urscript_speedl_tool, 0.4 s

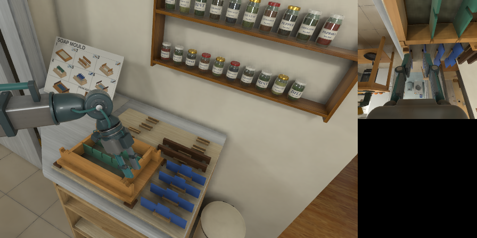R -77 518 409, 42 89 -19, 42 0 91, 26. Camera 639, 8 60 80, 99 -13 0

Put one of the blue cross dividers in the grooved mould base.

speedl(in_tool([-0.176, -0.049, 0.108, 0.00, 0.00, 0.00]), a=5)
rq_move(186)
